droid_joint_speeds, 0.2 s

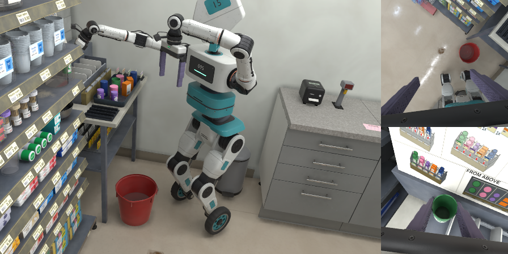R joints 97 60 -79 53 -111 69 -159, 645 -639 247, 55 -30 -78, -48 -88 0, 55. L joints 143 20 -114 79 -42 98 -128, 428 107 381, 0 0 -100, 0 -100 0, 128. Torso joints 325. Base. Camera 1307 1252 952, -59 -64 -49, -78 62 12

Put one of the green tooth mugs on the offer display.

[-0.01, -0.14, 0.01, -0.23, 0.07, -0.04, -0.17, 0.61, 0.00, 0.00, 0.00, 0.00, 0.00, 0.00, 0.00, 0.00, 0.000, 0.000, 0.000, 0.00]
